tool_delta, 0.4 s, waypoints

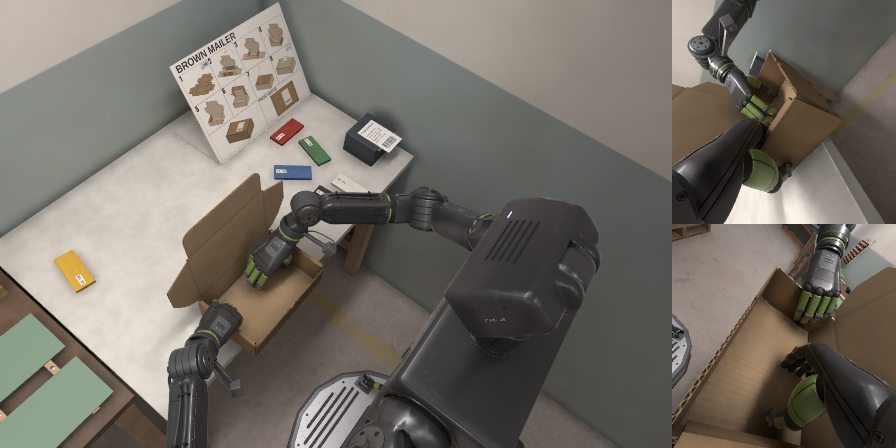R -25 1064 538, -3 100 8, -71 3 -71, 66, tips 15 7 124, 21 87 125, 4 88 125, -13 87 122, -27 88 109. L -130 1055 394, -25 92 31, -58 12 -81, 4, tips 15 -40 122, 20 -58 124, 4 -59 124, -12 -60 120, -27 -62 109. Base. Camera 1883, 11 83 55, 99 -13 0

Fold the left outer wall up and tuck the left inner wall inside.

R503495511505500499496t500500500i501493501m500500500r500500500l499501499 L495500497489479505497t501494498i501503499m500508497r500504499l500502500 B500500500
